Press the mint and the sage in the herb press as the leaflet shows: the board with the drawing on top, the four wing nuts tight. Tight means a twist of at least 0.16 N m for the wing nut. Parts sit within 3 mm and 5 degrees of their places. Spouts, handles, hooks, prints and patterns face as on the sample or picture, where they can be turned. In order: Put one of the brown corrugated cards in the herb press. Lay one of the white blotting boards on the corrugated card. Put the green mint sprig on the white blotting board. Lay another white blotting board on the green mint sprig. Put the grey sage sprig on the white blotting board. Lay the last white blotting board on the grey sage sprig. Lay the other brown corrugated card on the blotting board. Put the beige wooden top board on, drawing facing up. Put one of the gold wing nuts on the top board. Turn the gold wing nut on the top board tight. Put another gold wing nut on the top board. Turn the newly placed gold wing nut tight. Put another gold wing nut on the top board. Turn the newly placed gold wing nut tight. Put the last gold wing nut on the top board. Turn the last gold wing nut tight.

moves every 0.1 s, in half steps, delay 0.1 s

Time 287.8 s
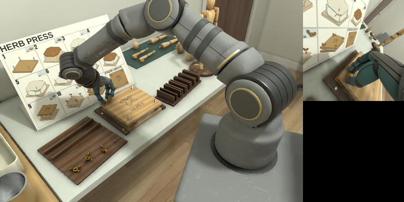C538 R460635425500600500560500580016t509525604i518552605m504554606e513549389

R500500500500496500500t517505498
R500498498500490500500t518505497m499495496
R500498498500482502500t518505497i500501500
R498496498500474502500t518505497m499495497
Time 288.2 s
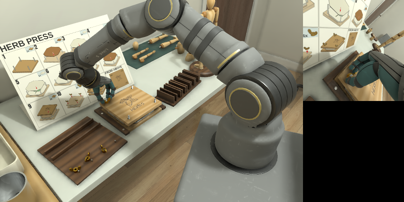C538 R460635425500600500557500582019t510524604i518556605m503555605e514548389

R498492498500466502500
R498482498500468500500t517504498m499496498
R498466500500476500500
R498454498m500497498
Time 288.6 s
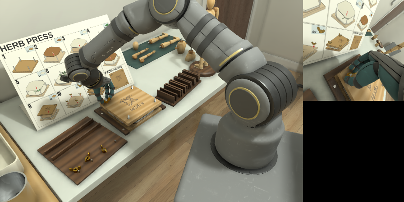C538 R460635424500600500542500591019t515524604i518557605m503555604e517544389

R500454494t501501500m500498499
R504464476498502500500t491496502m501503502
R506482448498512500500t489495503m501505503
R509500412500524500500t489497501
